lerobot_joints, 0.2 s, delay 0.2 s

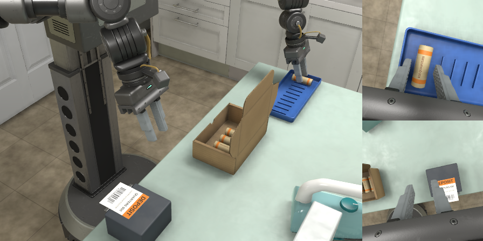R joints 125 49 -117 107 -71 6 -38, 569 -365 274, 34 2 -94, 7 -100 0, 30. L joints 93 49 -119 91 -49 -13 -45, 601 406 32, 34 2 -94, 7 -100 0, 40. Torso joints 782. Base. Camera 1031 -893 863, -47 62 -62, 80 60 0
{"right_j1.pos": 125.4, "right_j2.pos": 49.3, "right_j3.pos": -117.2, "right_j4.pos": 107.0, "right_j5.pos": -71.4, "right_j6.pos": 5.7, "right_j7.pos": -37.5, "right_grip.pos": 28, "left_j1.pos": 93.3, "left_j2.pos": 48.8, "left_j3.pos": -119.4, "left_j4.pos": 91.5, "left_j5.pos": -49.2, "left_j6.pos": -12.7, "left_j7.pos": -45.0, "left_grip.pos": 37, "t1.pos": 782.4, "forward.pos": 0.0, "left.pos": 0.0, "turn_left.pos": 0.0}

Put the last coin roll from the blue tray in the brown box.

{"right_j1.pos": 125.4, "right_j2.pos": 49.3, "right_j3.pos": -117.2, "right_j4.pos": 107.0, "right_j5.pos": -71.4, "right_j6.pos": 5.7, "right_j7.pos": -37.5, "right_grip.pos": 28, "left_j1.pos": 92.5, "left_j2.pos": 48.6, "left_j3.pos": -119.4, "left_j4.pos": 91.2, "left_j5.pos": -48.4, "left_j6.pos": -13.5, "left_j7.pos": -45.2, "left_grip.pos": 11, "t1.pos": 782.4, "forward.pos": -0.1, "left.pos": 0.0, "turn_left.pos": 0.0}
